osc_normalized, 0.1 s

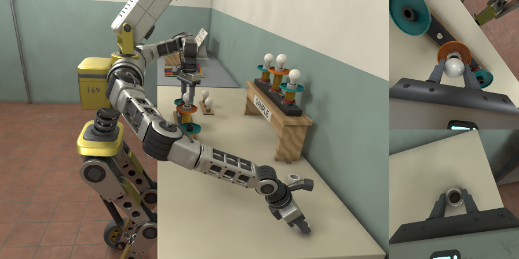R 582 -540 21, 67 0 -74, 0 -100 0, 38. L 296 83 177, 0 0 -100, -52 85 0, 43. Base. Camera 153 -1155 618, 13 89 -43, 99 -12 7

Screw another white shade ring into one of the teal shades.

[0.000, 0.000, 0.000, 0.000, 0.000, 0.000, 0.55, 0.000, 0.000, 0.000, 0.003, 0.000, -0.329, 0.32, 0.000, 0.000, 0.000]
